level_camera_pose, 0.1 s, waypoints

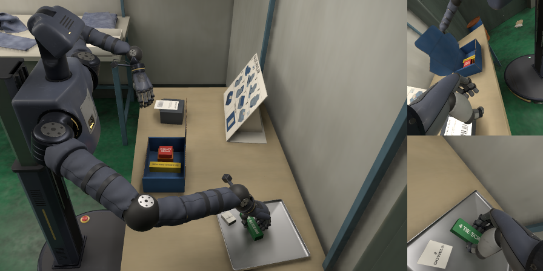R 215 977 722, -6 100 -3, 91 7 41, 29, tips 16 24 124, 21 67 125, 4 68 125, -13 67 122, -28 66 109. L -254 864 1298, 0 100 0, -41 0 91, 34, tips 15 -23 124, 21 -72 125, 4 -71 125, -12 -72 122, -28 -74 109. Base. Camera 1780, 3 63 78, 100 -4 0
R554744430494600497591507541029t500500500i500500500m500500500r500500500l500500500 L436716574500600500459500591034t500500500i500500500m500500500r500500500l500500500 B500500500

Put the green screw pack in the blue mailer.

R554744430494600497591507541014t502531490i499483495m500492497r501495499l501499500 L436716575500600500459500591033i500501500m500501500l500501500
